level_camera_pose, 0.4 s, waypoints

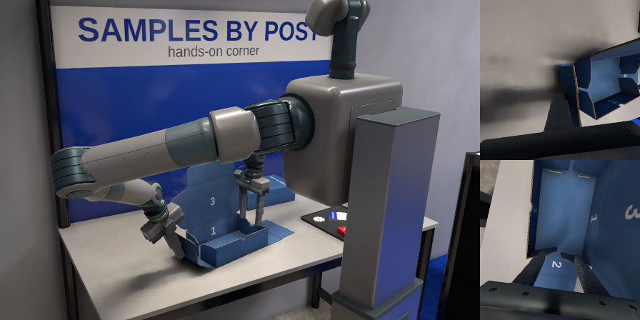R 57 707 1531, -2 100 2, -67 -3 74, 71. L -174 736 1314, 31 90 30, 66 -43 62, 0. Base. Camera 1589, 1 30 95, 100 -3 0
R514677633498600502433497574071 L457684579531590530566457562000 B500500500

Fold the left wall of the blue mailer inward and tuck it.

R515680633498600502433497574072 L465677587542582540560442556045
